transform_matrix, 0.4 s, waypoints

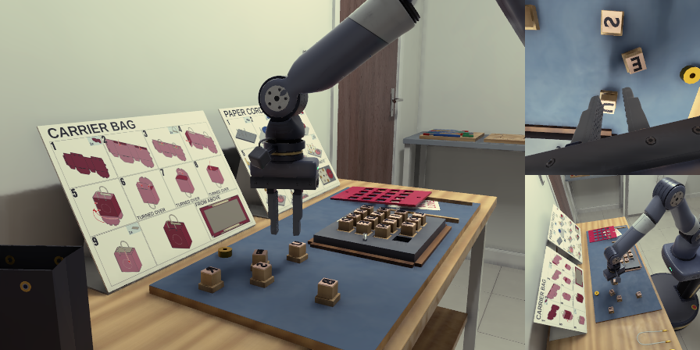R 543 123 84, -1 0 -100, 94 34 -1, 28. Base. Camera 154 784 337, 54 -82 -20, -84 -55 -1
matrix: -0.343 0.939 -0.013 0.543 0.939 0.343 -0.004 0.123 0.001 -0.013 -1.000 0.084; gripper: 0.028
base: 0.000 0.000 0.000

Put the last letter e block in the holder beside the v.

matrix: -0.401 0.916 -0.010 0.572 0.916 0.401 0.003 0.162 0.006 -0.008 -1.000 0.067
